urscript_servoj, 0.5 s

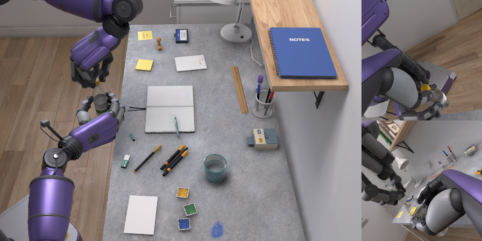R joints -1 29 -42 121 -51 -38 152, 656 -89 907, 61 78 -16, 79 -61 4, 49, tips 27 43 217, 37 118 219, 7 117 219, -22 116 212, -48 116 191. L joints 94 -13 -100 47 120 -115 -144, 662 -82 1007, -1 0 -100, 89 -46 -1, 18, tips 35 -59 217, 41 -107 220, 11 -100 217, -18 -75 98, -39 -73 89. Torso joints 509. Camera 137 -1058 1995, 46 46 -76, 70 -71 -1
servoj([-0.0191, 0.5086, -0.7406, 2.1182, -0.8898, -0.6591, 2.6516]) # right
rq_move(181) # right
set_thumb([0.027, 0.043, 0.217]) # right
set_index([0.037, 0.118, 0.219]) # right
set_middle([0.007, 0.117, 0.219]) # right
set_ring([-0.022, 0.116, 0.212]) # right
set_little([-0.048, 0.116, 0.191]) # right
servoj([1.6427, -0.2333, -1.7511, 0.8209, 2.0899, -1.9988, -2.5152]) # left
rq_move(227) # left
set_thumb([0.035, -0.059, 0.217]) # left
set_index([0.041, -0.107, 0.220]) # left
set_middle([0.011, -0.100, 0.217]) # left
set_ring([-0.018, -0.075, 0.098]) # left
set_little([-0.039, -0.073, 0.089]) # left
set_torso([0.509])

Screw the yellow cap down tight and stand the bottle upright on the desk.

servoj([-0.0171, 0.5190, -0.7387, 2.1177, -0.8814, -0.6405, 2.6609]) # right
rq_move(204) # right
set_thumb([0.030, 0.077, 0.208]) # right
set_index([0.036, 0.100, 0.214]) # right
set_middle([0.007, 0.107, 0.216]) # right
set_ring([-0.021, 0.113, 0.212]) # right
servoj([1.6453, -0.2328, -1.7524, 0.8302, 2.0832, -1.9975, -2.5212]) # left
rq_move(229) # left
set_thumb([0.034, -0.058, 0.217]) # left
set_index([0.041, -0.109, 0.220]) # left
set_middle([0.010, -0.101, 0.217]) # left
set_little([-0.039, -0.073, 0.090]) # left
